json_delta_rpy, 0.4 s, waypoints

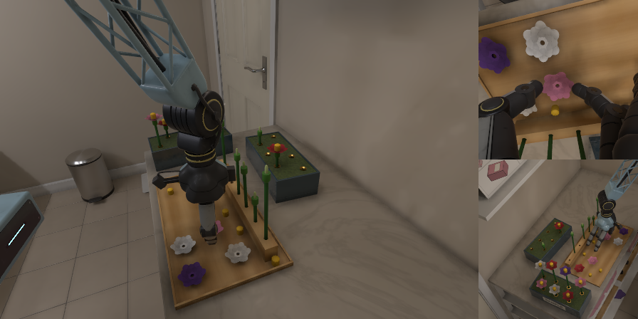R 535 181 46, 0 1 -100, 8 100 1, 47, tips 0 -37 176, 30 117 163, 0 33 177, -30 116 164. Camera 543 -266 479, 13 85 -51, 98 -18 -5

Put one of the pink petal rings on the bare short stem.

{"arm": {"position": {"x": 3.1, "y": 13.7, "z": 81.3}, "rotation": {"roll": 0.0, "pitch": 0.1, "yaw": 0.0}, "grip": 0.20, "thumb": {"thumb_x": 0.0, "thumb_y": 4.6, "thumb_z": -0.8}, "index": {"index_x": 0.0, "index_y": -13.1, "index_z": 8.8}, "middle": {"middle_x": 0.0, "middle_y": -5.5, "middle_z": -1.3}, "ring": {"ring_x": 0.0, "ring_y": -8.0, "ring_z": 5.4}}}
